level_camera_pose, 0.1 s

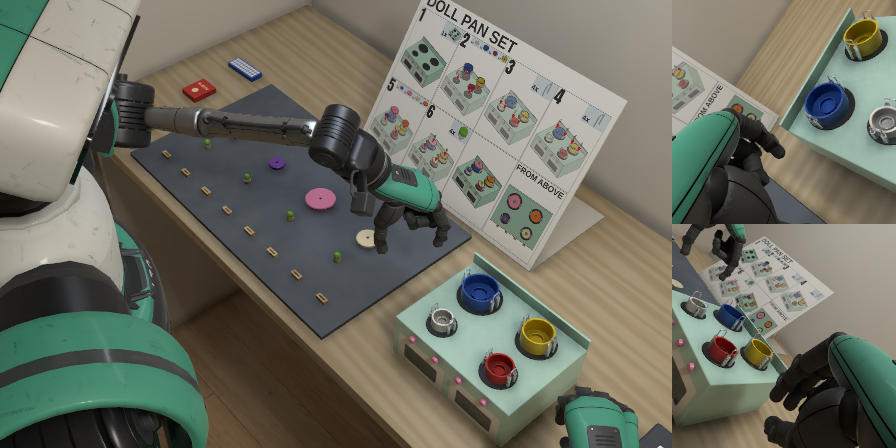R 273 892 536, 4 86 50, 7 -50 86, 12, tips 15 33 124, 21 60 125, 4 61 125, -12 61 122, -28 63 109. L 108 891 837, 1 100 -1, -99 1 -15, 43, tips 15 -7 125, 15 -86 126, 6 -44 74, -10 -40 66, -21 -39 59. Base. Camera 1029, 0 71 70, 100 0 0
R568723384504586550507450586012t500500500i500500500m500500500r500500500l500500500 L527723459501600499401501485043t500500500i500500500m500500500r500500500l500500500 B500500500

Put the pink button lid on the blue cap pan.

Rl500501500 L520727471501600499401501485043l501500499
